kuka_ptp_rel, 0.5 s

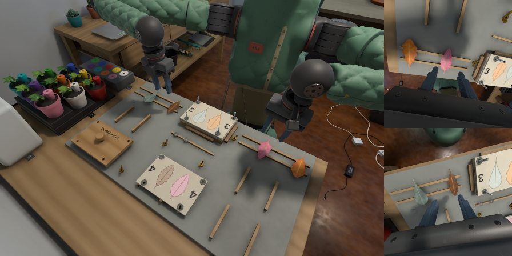R joints 113 73 -99 134 105 -88 72, 536 -310 109, 2 12 -99, 19 97 12, 47. L joints 101 47 -88 125 104 -87 -113, 596 108 110, -2 -12 -99, -19 -97 12, 47. Torso joints 455. Camera 1068 40 598, -60 -26 -75, -40 92 0

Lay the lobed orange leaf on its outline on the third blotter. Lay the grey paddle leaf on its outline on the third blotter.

R: PTP_REL {A1 -2.56, A2 5.49, A3 -1.44, A4 -1.05, A5 -5.80, A6 -4.22, A7 -6.71}
R: GRIP(50.3)
L: PTP_REL {A1 -1.75, A2 7.05, A3 -2.33, A4 0.34, A5 -5.44, A6 -3.39, A7 -7.29}
L: GRIP(50.0)
